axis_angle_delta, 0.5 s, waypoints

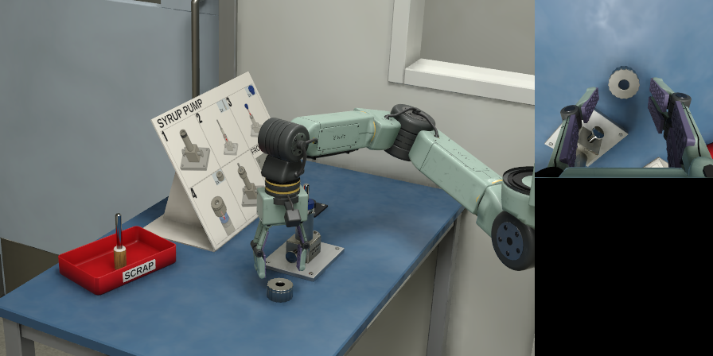R 643 165 70, 0 0 -100, 74 67 -1, 66. Camera -19 1483 852, 43 -82 -38, -88 -47 2

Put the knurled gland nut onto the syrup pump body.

position: 0.0 0.1 -4.7; rotation: 0.29 -0.95 0.07 0.5; gripper: 6.3
